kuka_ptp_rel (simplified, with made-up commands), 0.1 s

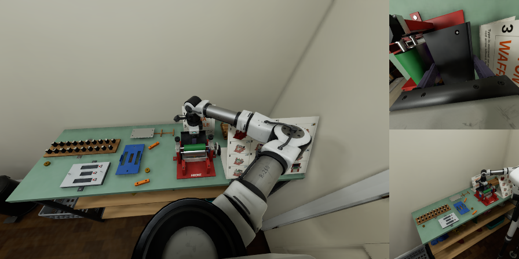R joints 59 92 -97 109 -90 83 -40, 714 -38 88, 0 0 -100, 100 0 0, 79. Torso joints 664. Base. Camera 250 -6 655, 68 -5 -73, -8 -100 0

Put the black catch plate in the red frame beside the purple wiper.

PTP_REL {A1 -0.04, A2 -0.15, A3 -0.23, A4 -0.07, A5 -0.21, A6 -0.17, A7 -0.01}
GRIP(69.7)
